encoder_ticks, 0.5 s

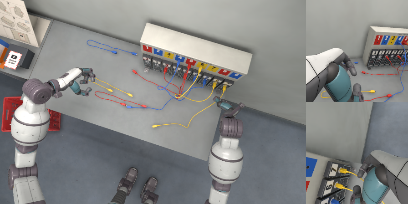R joints 35 19 -18 97 22 -87 122, 779 -166 170, 49 65 -58, 18 -73 -66, 13, tips 24 35 133, 26 82 135, 9 55 92. L joints 6 42 22 114 68 -79 30, 552 435 267, 6 -60 -80, -98 -19 7, 14, tips 24 -34 133, 26 -82 136, 9 -54 93. Torso joints 567. Base. Camera 463 57 1286, 14 7 -99, 43 -90 -1
2445,2267,1840,3157,2294,1055,3438,13,24,35,133,26,82,135,9,55,92,2116,2528,2301,3347,2822,1153,2392,14,24,-34,133,26,-82,136,9,-54,93,567,0,0,2048

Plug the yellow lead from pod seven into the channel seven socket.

2385,2324,1792,3286,2340,1120,3299,13,25,35,133,26,82,135,9,54,93,2117,2529,2301,3348,2822,1153,2393,14,24,-34,133,25,-82,135,9,-54,92,567,0,0,2048
